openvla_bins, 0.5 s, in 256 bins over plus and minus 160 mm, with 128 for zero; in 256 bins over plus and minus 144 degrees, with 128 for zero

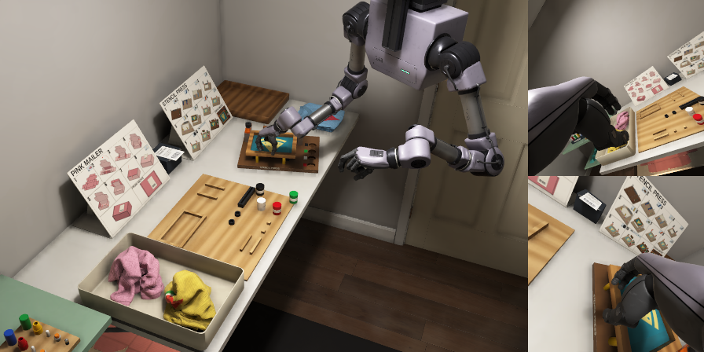R 13 -112 2441, 0 81 59, -80 -36 48, 46, tips 15 16 124, 23 77 125, 5 77 125, -11 40 66, -27 38 59. L 274 -13 1790, -53 61 59, 82 56 16, 40, tips 15 -19 124, 23 -74 126, 5 -74 125, -11 -40 66, -27 -38 59. Base. Camera 1450, 1 -81 -59

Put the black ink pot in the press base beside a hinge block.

111 195 41 128 106 112 124 128 128 128 128 128 128 128 128 128 128 128 128 128 128 128 128 128 128 128 128 128 106 128 128 128 128 128 128 128 128 128 128 128 128 128 128 128 128 128 128
